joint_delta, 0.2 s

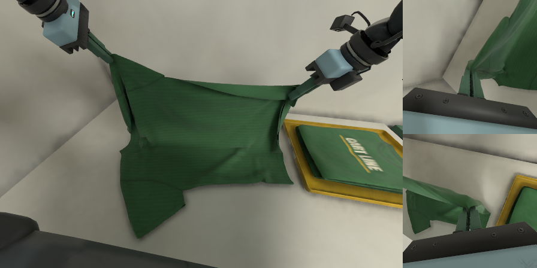R joints 117 43 -56 97 -93 93 -157, 585 -196 268, 34 34 -88, 51 -85 -13, 4. L joints 145 59 -84 95 90 -86 -37, 590 340 339, 54 -11 -83, -82 -28 -50, 3. Torso joints 356. Base. Head 9 46. Camera 211 12 458, 69 11 -72, 15 -99 0

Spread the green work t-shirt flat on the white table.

R486494491489478479497501 L476496495488484525485501
